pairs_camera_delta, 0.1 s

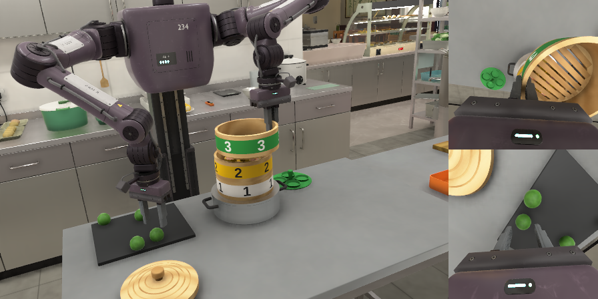R -195 200 1036, 9 94 33, -89 -8 46, 48. L 141 -63 1084, 9 94 33, -89 23 -40, 8. Base. Camera 584, -8 -94 -33

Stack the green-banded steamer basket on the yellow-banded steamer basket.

R: position x=+0 y=+0 z=+0 | L: position x=-4 y=-3 z=+38 rotation rx=+0.6 ry=+5.9 rz=+2.7 grip=-7 | base forward=+0 left=+0 turn_left=+0.0
